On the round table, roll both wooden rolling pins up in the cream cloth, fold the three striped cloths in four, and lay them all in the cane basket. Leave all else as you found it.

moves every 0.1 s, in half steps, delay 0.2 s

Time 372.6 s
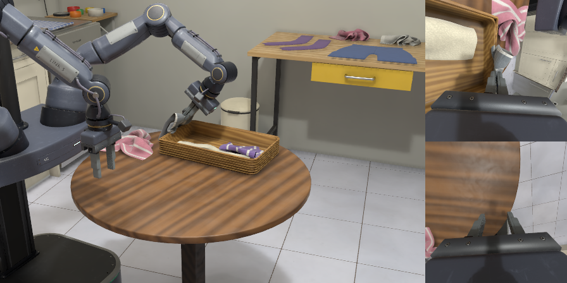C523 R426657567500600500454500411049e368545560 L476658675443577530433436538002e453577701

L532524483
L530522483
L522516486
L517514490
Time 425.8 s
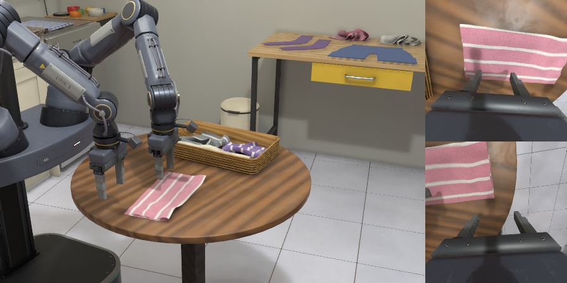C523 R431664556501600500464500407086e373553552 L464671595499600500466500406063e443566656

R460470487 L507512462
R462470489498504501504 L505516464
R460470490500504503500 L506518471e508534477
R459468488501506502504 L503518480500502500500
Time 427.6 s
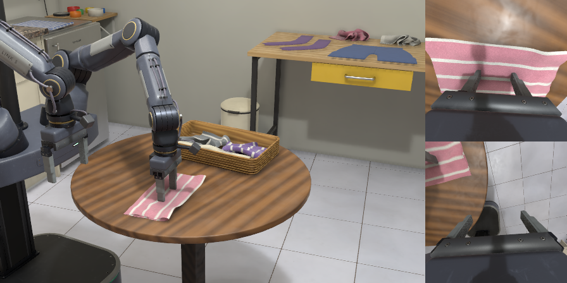C523 R407647548501600500454501411110e345540555 L466681581500600500464500407067e444580643

hold
hold
hold
L498504501500500500496
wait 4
L500502503
L500502503500500500493
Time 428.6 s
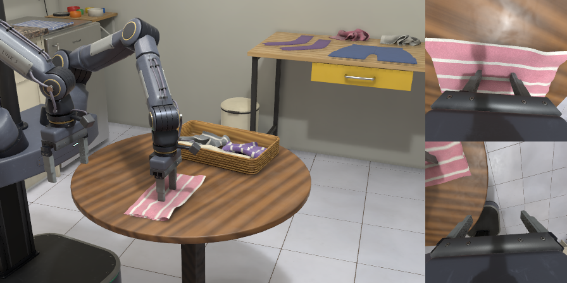C523 R407647548501600500455501411110e345540555 L466681581500600500464500407063e444580643

hold
hold
hold
L498502501500500500495
hold
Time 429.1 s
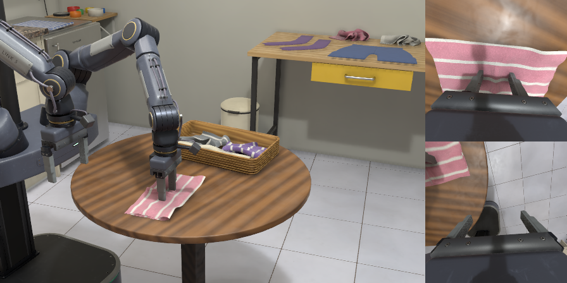C523 R407647548501600500455501411110e345540555 L466681581500600500464500407057e444580643

hold
hold
L500502503500500500494
hold
hold
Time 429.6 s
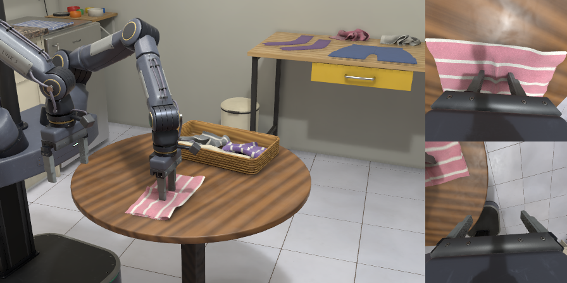C523 R407647548501600500455501411110e345540555 L466681581500600500464500407046e444580643

hold
L500502503500500500494
hold
hold
hold
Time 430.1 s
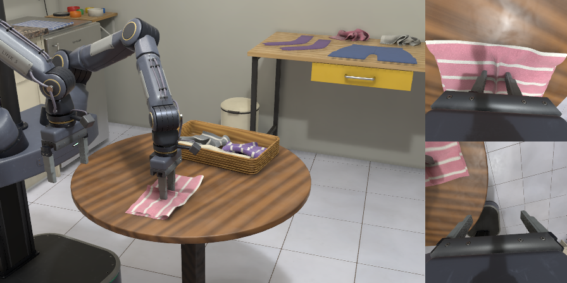C523 R407647548501600500455501411110e345540555 L467681581500600500464500407040e444580643

L498502501500500500495
hold
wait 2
L500502503500500500494
hold
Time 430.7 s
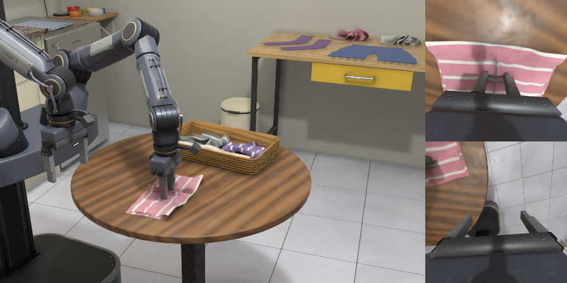C523 R407647548501600500455501411110e345540555 L467681581500600500465500407035e444580643

hold
hold
L500502503500500500494
hold
hold
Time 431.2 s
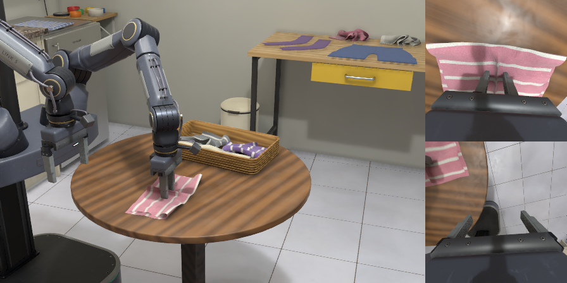C523 R407647548501600500455501411110e345540555 L467681581500600500465500406024e444580643

hold
L498502501499500498494
hold
L497502502500500500500
hold
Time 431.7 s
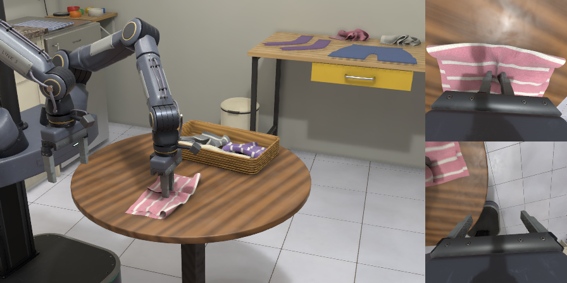C523 R407647548501600500455501411110e345540555 L467681581500600499465499406019e444580643

L498502501500500500494
hold
hold
hold
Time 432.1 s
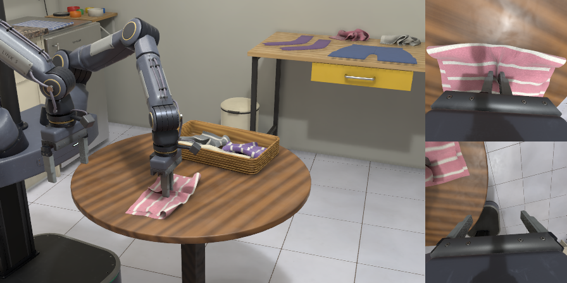C523 R407647548501600500455501411110e345540555 L467681581500600500465500406013e444580643

L498502501500500500493
L498502501500500500493
L498502501500500500495
hold
hold
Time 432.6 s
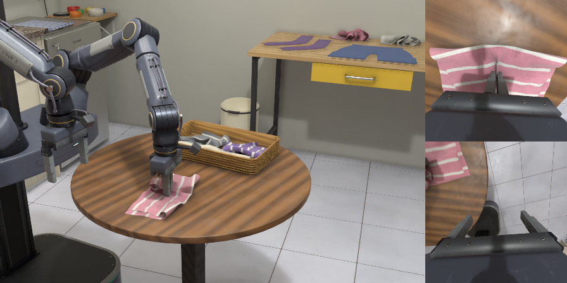C523 R407647548501600500455501411110e345540555 L467681581500600500465500406002e444580643

L498502504
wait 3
L500502503500500500510
hold
hold
L497502502
L497502502500500500508
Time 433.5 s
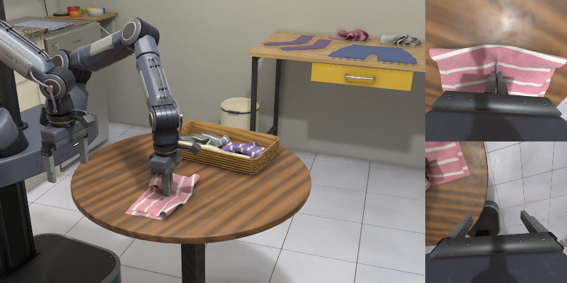C523 R407647548501600500455501411110e345540555 L467681581500600499465500406008e444580643

hold
L500502503500500500508
hold
L498502504500500500509
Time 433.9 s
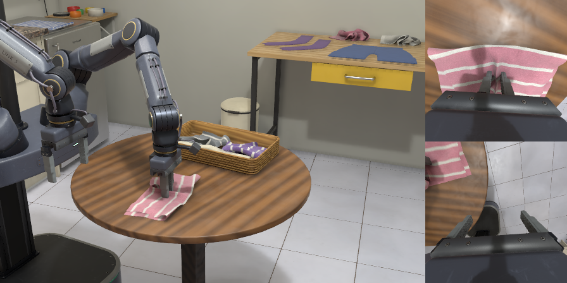C523 R407647548501600500455501411110e345540555 L467681581500600499465500406019e444580643

hold
L498502504500500500508
hold
L497502502500500500508
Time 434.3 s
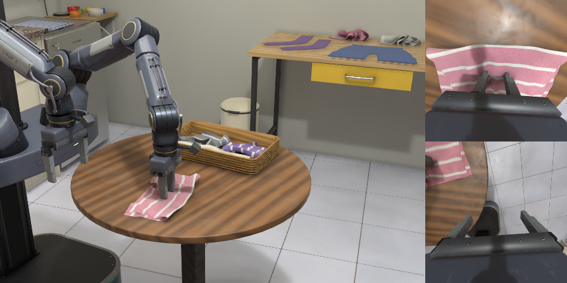C523 R407647548501600500455501411110e345540555 L467681581500600499465499406036e444580643

hold
L500502503500500500509
hold
L498502504500500500508
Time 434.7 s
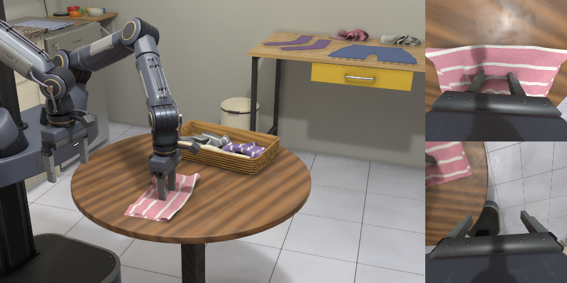C523 R407647548501600500455501411110e345540555 L466681581500600499465500406051e444579643

hold
hold
hold
hold
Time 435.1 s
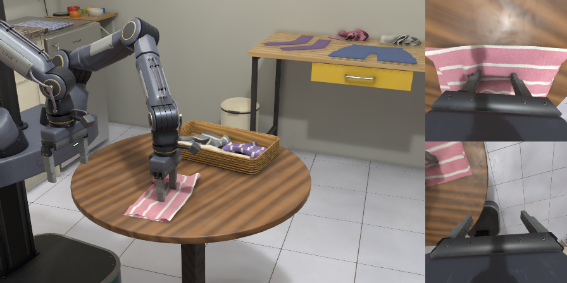C523 R407647548501600500455501411110e345540555 L466681581500600499465500406067e444579643

L498506504
L498508504
L498510504
L498510504500500500495
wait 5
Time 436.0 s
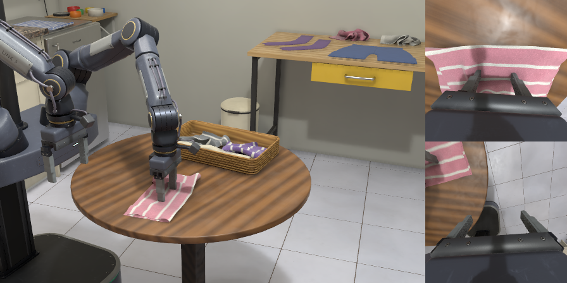C523 R407647548501600500455501411110e345540555 L466681581501600499465500406067e444579643

hold
hold
L498510504501500502495
hold
hold
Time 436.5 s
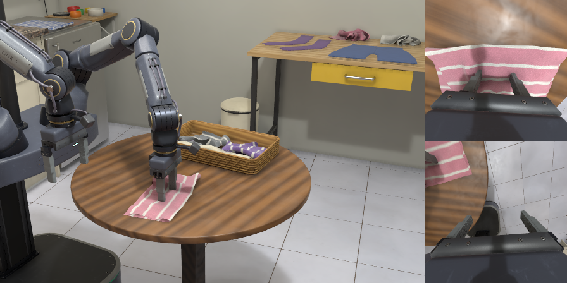C523 R407647548501600500455501411110e345540555 L466681581501600499465500406063e444579643

hold
L498510504500500500495
hold
hold
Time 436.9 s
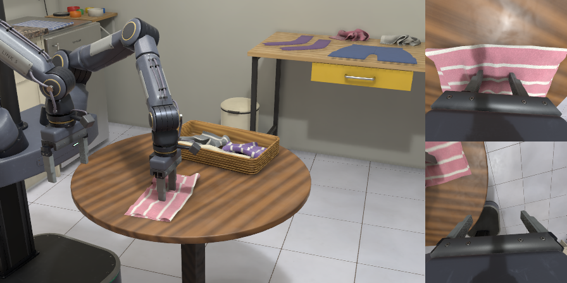C523 R407647548501600500455501411110e345540555 L466681581500600500465500406058e444580643

hold
L500510503500500500495
hold
hold
hold
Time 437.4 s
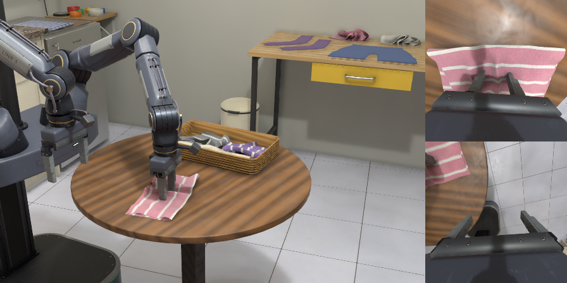C523 R407647548501600500455501411110e345540555 L466681581500600500465500406049e444580643

L500510503500500500495
hold
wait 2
L498510504500500500494
hold
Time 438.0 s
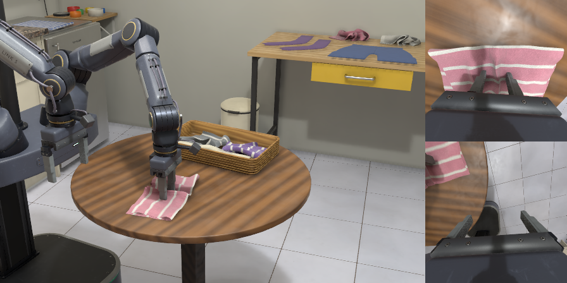C523 R407647548501600500455501411110e345540555 L467681581500600499465500406044e444580643

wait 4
L498510504500500500495
hold
hold
hold
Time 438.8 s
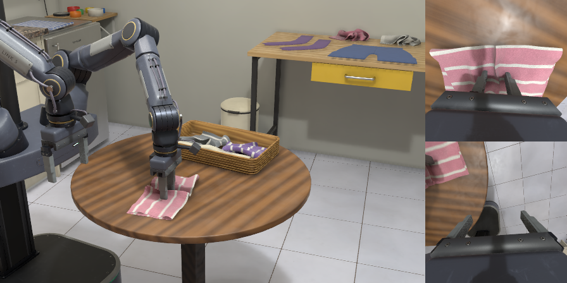C523 R407647548501600500455501411110e345540555 L467681581500600499465500406038e444580643

L498510504500500500494
hold
hold
hold
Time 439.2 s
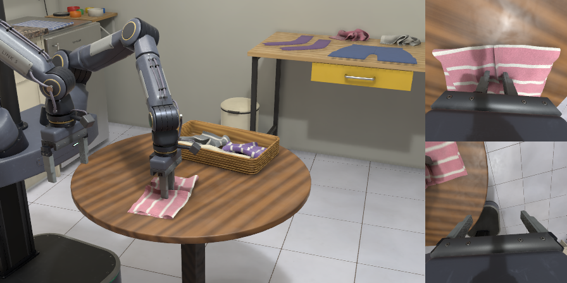C523 R407647548501600500455501411110e345540555 L467681581500600499465500406028e444580643

L498508504501500502495
hold
L497508502500500500500
hold
L497508502500500500494
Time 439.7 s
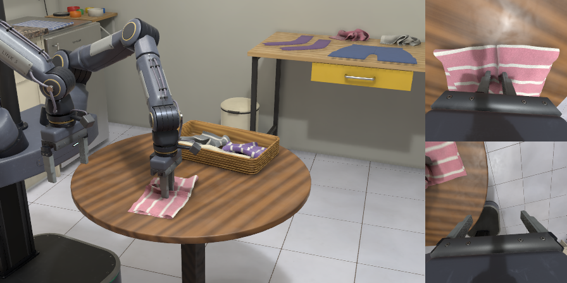C523 R407647548501600500455501411110e345540555 L467681581500600500465500406024e444580643

hold
hold
L498508504
L498508504500500500494
hold
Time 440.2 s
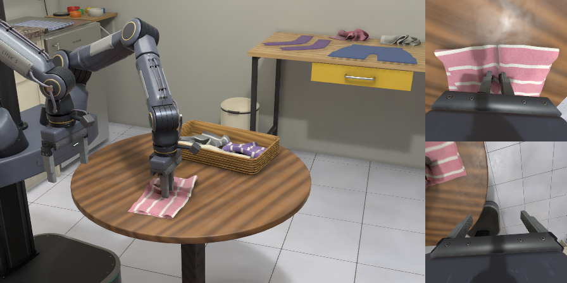C523 R407647548501600500455501411110e345540555 L467681581500600499465500406019e444580643

L498506504
hold
L498506504500500500493
L498506504500500500493
hold
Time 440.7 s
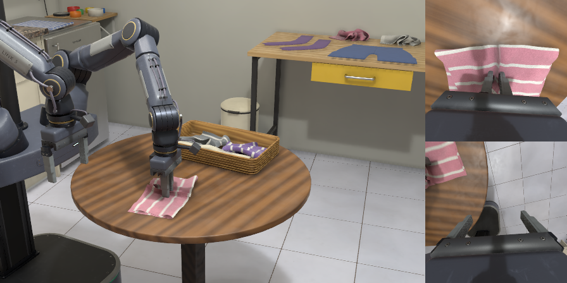C523 R407647548501600500455501411110e345540555 L467681581500600499465500406007e444580643

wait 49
L498500504
L498494504
L500484503500500500495
L498474501
L498470501
L498470501
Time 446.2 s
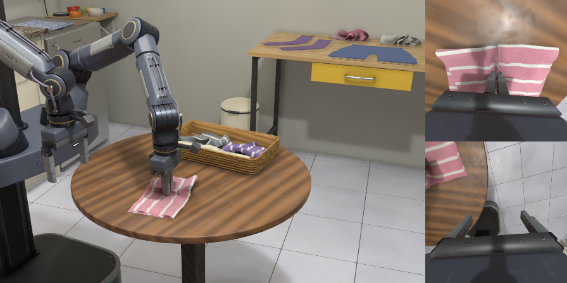C523 R408647548501600500454501411110e345540555 L467680581500600500465500406004e444579644

L498468501
L500466500
L500464503
L501462504
